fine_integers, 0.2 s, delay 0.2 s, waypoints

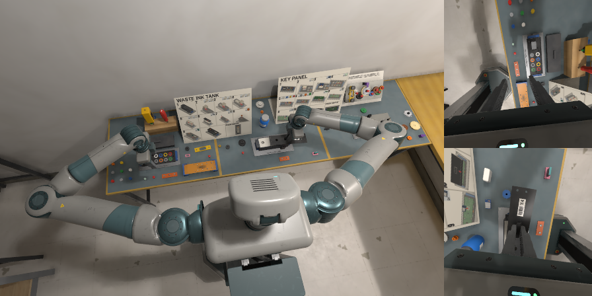R 485 -353 99, 0 0 -100, -100 8 0, 11. L 414 369 262, 0 0 -100, 100 0 0, 60. Base. Camera 12 99 1265, 38 -5 -92, -16 -99 -1
48478,-35296,9899,21244,-23103,15,1097,41385,36940,26245,22209,22191,25,6028,0,0,0

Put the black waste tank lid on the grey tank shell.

49983,-27860,9172,22030,-22339,7,0,41355,37021,26234,22266,22217,71,6028,50,-41,-3
